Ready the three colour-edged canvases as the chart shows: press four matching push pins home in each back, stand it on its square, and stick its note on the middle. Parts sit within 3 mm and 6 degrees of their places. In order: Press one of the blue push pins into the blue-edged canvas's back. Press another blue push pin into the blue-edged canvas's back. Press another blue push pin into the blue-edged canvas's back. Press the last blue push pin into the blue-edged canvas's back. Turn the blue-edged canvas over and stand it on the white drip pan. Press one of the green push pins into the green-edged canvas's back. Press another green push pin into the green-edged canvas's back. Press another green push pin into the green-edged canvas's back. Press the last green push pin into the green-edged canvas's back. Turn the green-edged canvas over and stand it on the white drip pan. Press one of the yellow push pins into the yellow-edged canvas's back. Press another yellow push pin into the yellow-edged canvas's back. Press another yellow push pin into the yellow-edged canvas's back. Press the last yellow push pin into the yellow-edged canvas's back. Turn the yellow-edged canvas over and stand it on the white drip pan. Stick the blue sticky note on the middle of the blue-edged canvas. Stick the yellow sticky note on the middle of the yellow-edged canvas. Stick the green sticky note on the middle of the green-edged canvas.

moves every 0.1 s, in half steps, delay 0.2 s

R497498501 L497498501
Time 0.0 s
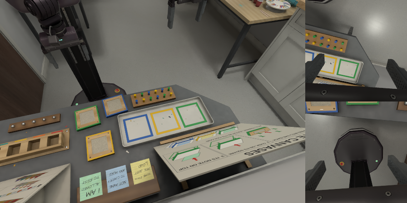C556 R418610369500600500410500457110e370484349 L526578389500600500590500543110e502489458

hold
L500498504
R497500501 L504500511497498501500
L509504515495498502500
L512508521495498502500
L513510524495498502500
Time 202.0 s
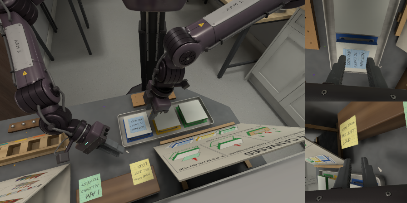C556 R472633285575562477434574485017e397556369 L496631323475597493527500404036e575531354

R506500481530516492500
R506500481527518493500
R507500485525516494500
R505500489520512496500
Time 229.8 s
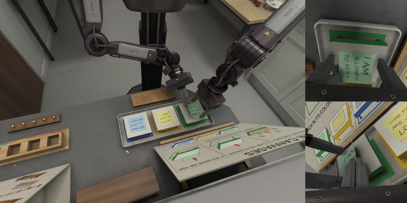C556 R537642341534543416420560498000e440600388 L548644337475597493528500404076e614535380

R499498502 L496508500
L497508501
L499508502
L499508502
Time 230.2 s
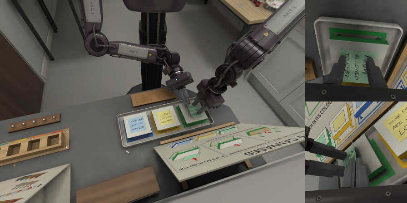C556 R537642341534542416420560498000e440600388 L547645337475597494528501404036e613535379

L499508502
hold
R499500502502500501517 L499508502
hold
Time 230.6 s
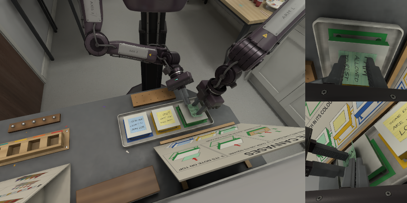C556 R538641341534542416420560498000e440600388 L547646337475597493528501404035e613536379

R499498502500500500500
hold
hold
hold
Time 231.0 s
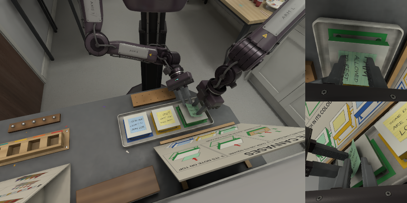C556 R538642341534543416420560498017e440600388 L547646337475597493528501404035e613536379

hold
R497500501
Re501498492
hold
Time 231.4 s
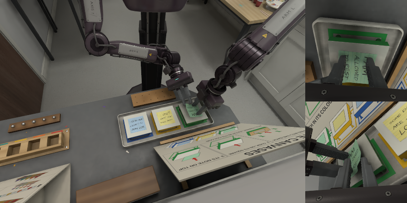C556 R538641341534543416420560498017e440600388 L547646337475597493528500404035e613536379

hold
R495492511
R489488524
R485484533
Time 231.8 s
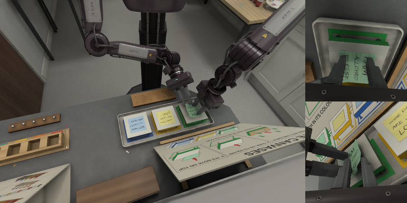C556 R537641341534543416420560498017e440599387 L547646337475597493528501404035e613536379

R481480537e492510518 L498506504
R476474548e484518539 L498494504
R469468558e478524558 L497484503
R460466559e468522565 L481482498
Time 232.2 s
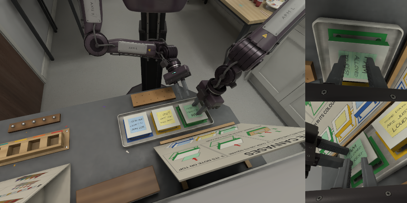C556 R534638349534543416420560498017e439601390 L547646337475597493528501404036e613536379

R454470552e463516562 L469490495
R461476537e467510549 L470502493
R472486522e477506536 L480510495
R487494509e489504519 L490514498
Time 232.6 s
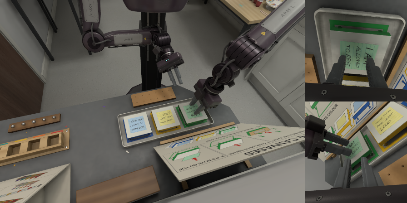C556 R526631361534543416420560498017e432605403 L543643336475597494528501404036e612535377

R496496505 L498516499
hold
R499500502
L500496504
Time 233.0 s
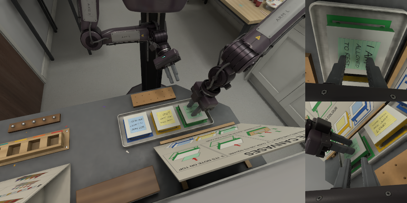C556 R523629363534543416420560498017e429606408 L541646335475597494528501404035e610537374

L497484503
L482482496
L472490494e482496481
L473502496e480500480
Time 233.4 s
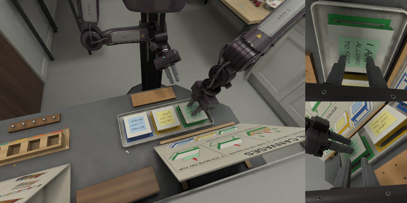C556 R524630362534543416420560498017e429606408 L540644335475597494528501404036e610536375

L482510496e483504484
L491514500
L497514501
hold
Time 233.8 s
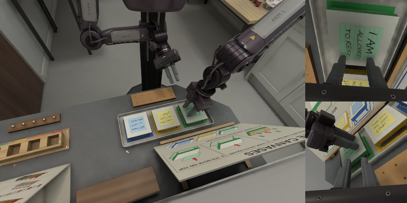C556 R523630363534543416420560498017e429606408 L536645334475597494528501404036e606536371

hold
L499494502
L501482503
L511470505
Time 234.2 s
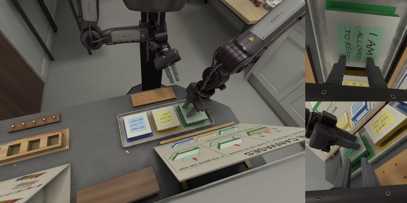C556 R524630363534543416420560498017e429606408 L536646334475597494528501404035e606537371

L525466512
L543464517
L555464519
L559466520498500499500
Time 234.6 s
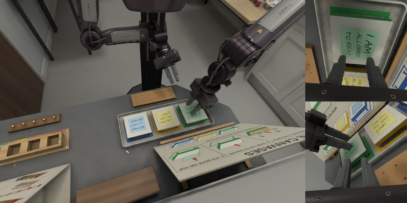C556 R523630363534543416420560498017e429606408 L540639335475597494528501404036e610535374

L556470521
L544474515e525488542
L528482511e516488527
L513490506
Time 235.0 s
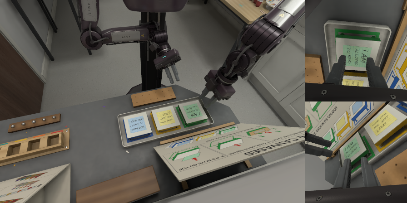C556 R524630363534543416420560498017e429606408 L553632339475597493528500404036e619531387

hold
hold
hold
hold
hold
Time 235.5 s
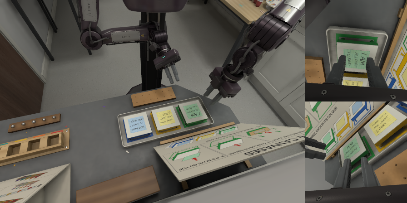C556 R524630363534543416420560498017e429606408 L556631340475597493528500404036e621530390

R498500504
hold
R498500504
R498498504
hold
L496500500501500498540
L484510497502500490540
L471522491506500483540
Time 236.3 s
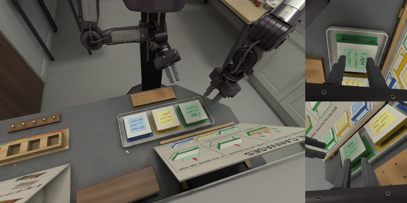C556 R524630363534543416420560498017e429606408 L556631340475597493528500404036e621530390

L458534485506500477540
L452536485508500473540
L458528490506500477540
L472518494503500484540
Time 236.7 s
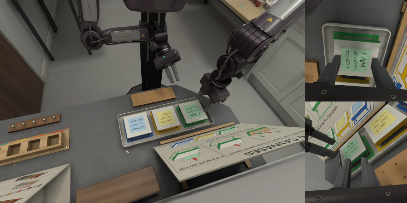C556 R524630363534543416420560498017e429606408 L549637337489599497528500404061e612530377

L487508499501500492527
hold
hold
hold
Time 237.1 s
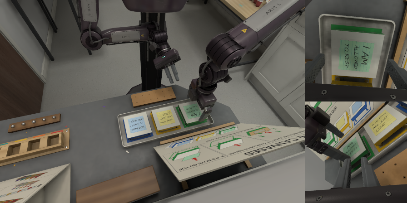C556 R523630363534543416420560498017e429606408 L544640336500600500528500404110e599532365

L503520503e494502495
L506538505e492514494
L505540504
L501532503
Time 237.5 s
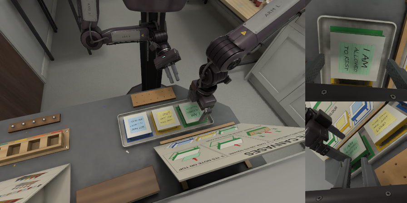C556 R524630363534543416420560498017e429606408 L545644336500600500528500404110e599532365

L499518502
hold
hold
L498498504500500500480
